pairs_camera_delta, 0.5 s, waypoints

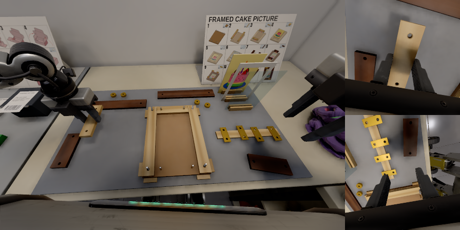R 270 18 241, 0 60 80, 5 80 -60, 48. L -289 14 409, 1 60 80, 100 -6 4, 35. Base. Head 2 53. Camera 407, 0 -60 -80

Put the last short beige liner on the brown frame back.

R: position x=+0 y=+0 z=+0 | L: position x=+122 y=+2 z=-20 rotation rx=-0.5 ry=-19.7 rz=-26.0 grip=-35 | base forward=+0 left=+0 turn_left=+0.0 | head pan=-0.1 tilt=-0.1
